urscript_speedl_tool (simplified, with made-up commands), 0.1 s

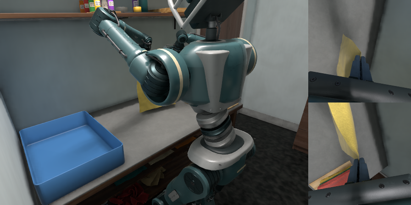R 115 271 1211, -20 91 37, -46 -42 78, 2. L -95 271 1080, -21 90 39, -46 -44 77, 2. Base. Camera 570, -1 40 92, 100 4 0

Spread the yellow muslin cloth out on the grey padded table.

right: speedl(in_tool([0.070, -0.097, -0.032, 0.28, 0.01, -0.10]), a=5)
right: rq_move(255)
left: speedl(in_tool([0.069, -0.112, -0.037, 0.24, 0.07, -0.05]), a=5)
left: rq_move(255)
set_base([0.000, 0.000, 0.00])
